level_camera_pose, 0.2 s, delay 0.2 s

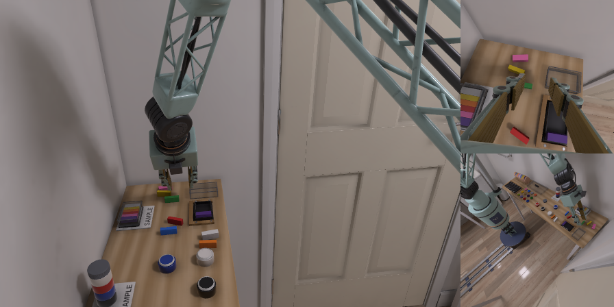R -174 536 896, -8 83 55, 99 -1 16, 54. Camera 618, -1 44 90, 100 3 0
R457634474492583555599499516054

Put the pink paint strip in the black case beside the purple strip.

R442636490488580558598500521054
